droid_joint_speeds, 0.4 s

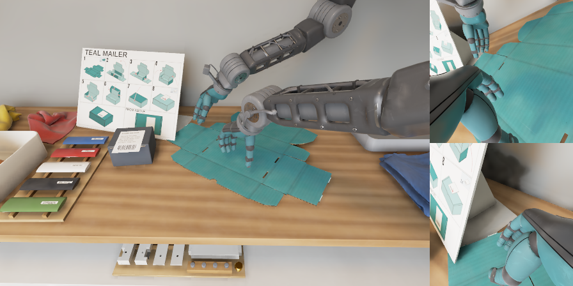R joints 6 12 -30 75 -19 -57 124, 525 -187 63, 40 36 -84, 30 -92 -25, 39, tips 15 21 124, 21 74 125, 4 76 125, -12 75 122. L joints 21 27 -68 83 37 -33 -9, 392 19 58, -1 1 -100, -49 87 1, 70, tips 15 -4 125, 21 -89 125, 4 -90 125, -12 -90 122. Torso joints 590. Base. Camera 441 579 471, 3 -83 -55, -100 -3 -1

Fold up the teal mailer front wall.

[0.06, -0.15, 0.02, -0.17, -0.20, -0.01, 0.76, 0.63, 0.000, 0.003, 0.000, 0.000, -0.006, 0.000, 0.000, -0.003, 0.000, 0.000, -0.005, 0.000, 0.12, -0.30, -0.11, -0.60, 0.24, 0.26, -0.25, 0.27, 0.000, 0.000, 0.000, 0.000, 0.000, 0.000, 0.000, 0.000, 0.000, 0.000, 0.000, 0.000, 0.000, 0.000, 0.000, 0.000]
